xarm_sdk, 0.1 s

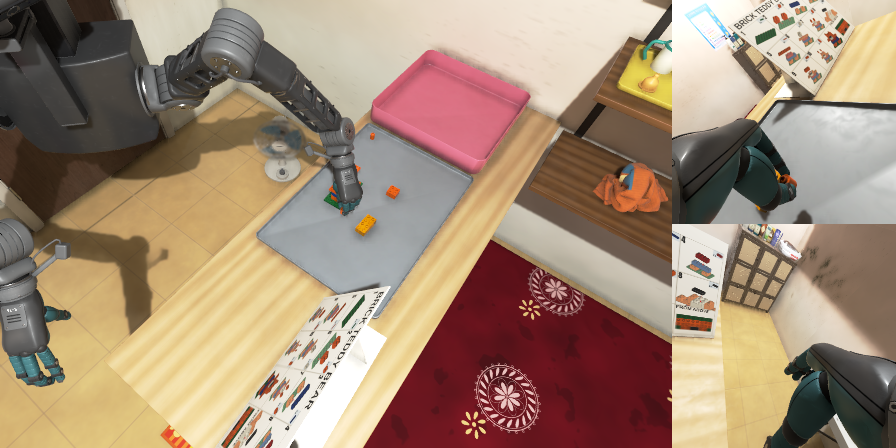R 636 10 1011, 0 0 -100, 100 0 0, 96, tips 15 -12 123, 21 106 124, 4 106 125, -13 107 122. L 314 631 853, 0 1 -100, -98 -18 0, 3, tips 15 -35 124, 16 -59 125, 7 -45 63, -10 -42 56. Base. Camera 950 424 1781, -53 16 -83, 21 98 5
right.set_servo_cartesian([636.4, 10.0, 1010.6, 180.0, 0.0, 90.0])
right.set_gripper_position(850)
right.move_thumb(14.9, -12.0, 123.1)
right.move_index(21.1, 105.6, 124.2)
right.move_middle(3.9, 106.3, 125.3)
right.move_ring(-12.5, 106.7, 121.6)
left.set_servo_cartesian([313.7, 631.1, 853.2, -179.8, 0.4, -79.8])
left.set_gripper_position(24)
left.move_thumb(15.0, -34.5, 124.1)
left.move_index(15.6, -59.3, 125.4)
left.move_middle(6.6, -45.0, 63.3)
left.move_ring(-10.0, -42.4, 56.2)
base.move(0.0, 0.0, 0.0)

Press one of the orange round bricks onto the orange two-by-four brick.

left.set_servo_cartesian([301.4, 633.4, 890.0, -179.8, 0.4, -79.0])
left.set_gripper_position(0)
left.move_thumb(16.4, -50.8, 118.4)
left.move_index(17.9, -43.3, 119.4)
left.move_middle(6.5, -44.5, 63.5)
left.move_ring(-10.0, -42.4, 56.1)
